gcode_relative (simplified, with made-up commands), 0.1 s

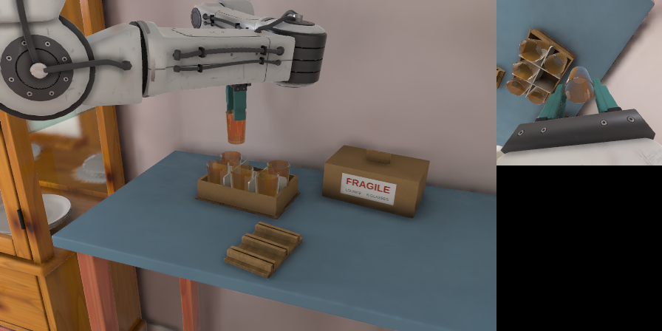R 907 49 172, 1 0 -100, 72 69 0, 52. Base. Camera 8 -416 461, 83 40 -39, 43 -90 0

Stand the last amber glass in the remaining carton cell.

G91 G1 X-14.5 Y-16.7 Z2.2 A0.0 B0.0 C0.0 S46.2
